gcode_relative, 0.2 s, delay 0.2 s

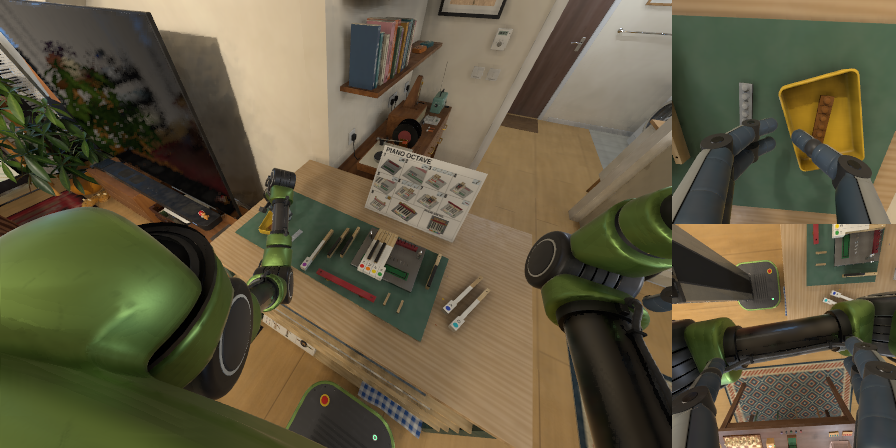R 270 -206 1447, 0 0 -100, 100 0 0, 126, tips 0 -75 146, 12 74 147, -12 74 147. L 551 564 970, 1 -5 -100, 8 100 -5, 15, tips 0 17 145, 12 -16 147, -12 -16 146. Base. Head 30 48. Camera 103 41 1663, 58 33 -75, 50 -87 0

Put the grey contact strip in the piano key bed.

T1 G91 G1 X0.0 Y-0.3 Z0.0
T2 G91 G1 X-1.7 Y-15.0 Z-10.9 A0.0 B0.0 C-0.3 S15.9
